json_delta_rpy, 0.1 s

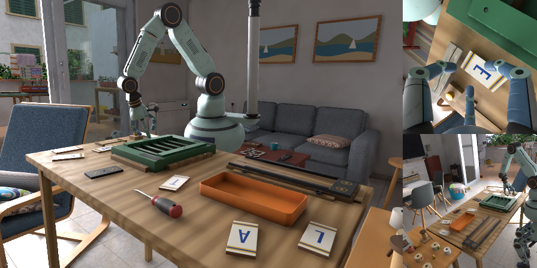R 225 -206 56, -39 9 -92, 89 -21 -40, 59, tips 0 -35 141, 34 19 143, -34 20 144. Base. Camera 1191 591 319, -87 -45 -21, -47 88 3

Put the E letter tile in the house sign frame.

{"arm": {"position": {"x": 0.0, "y": 0.1, "z": -0.4}, "grip": 0.52}}
